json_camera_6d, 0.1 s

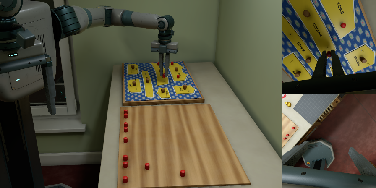R -265 53 716, 2 91 42, -79 27 -55, 128. L 118 -104 1645, 1 91 42, 95 12 -28, 14. Base. Camera 677, -2 -91 -42
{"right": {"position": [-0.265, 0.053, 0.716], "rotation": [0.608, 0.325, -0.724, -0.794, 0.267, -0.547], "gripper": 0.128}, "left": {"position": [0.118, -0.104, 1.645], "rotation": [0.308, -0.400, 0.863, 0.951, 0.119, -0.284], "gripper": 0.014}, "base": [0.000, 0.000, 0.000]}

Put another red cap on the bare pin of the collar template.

{"right": {"position": [-0.265, 0.053, 0.716], "rotation": [0.608, 0.325, -0.724, -0.794, 0.267, -0.546], "gripper": 0.128}, "left": {"position": [0.119, -0.101, 1.663], "rotation": [0.289, -0.408, 0.866, 0.957, 0.113, -0.266], "gripper": 0.000}, "base": [0.000, 0.000, 0.000]}
